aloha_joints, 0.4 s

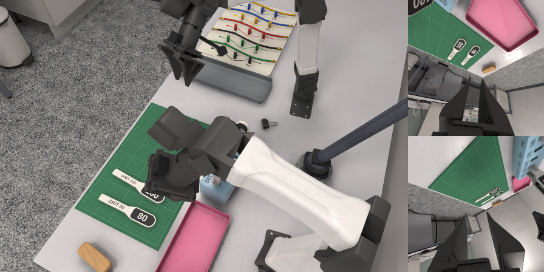R joints 20 13 82 54 57 -25, 421 -88 181, 22 66 -72, -84 50 21, 44. L joints 15 -17 100 70 105 28, 314 256 212, 51 14 -85, -27 96 -1, 22. Camera 180 486 836, 16 -52 -84, -96 -29 0
[0.270, -0.300, 1.741, 1.213, 1.841, 0.480, 0.29, 0.344, 0.226, 1.438, 0.937, 0.991, -0.437, 0.58]

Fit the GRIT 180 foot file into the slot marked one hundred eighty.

done
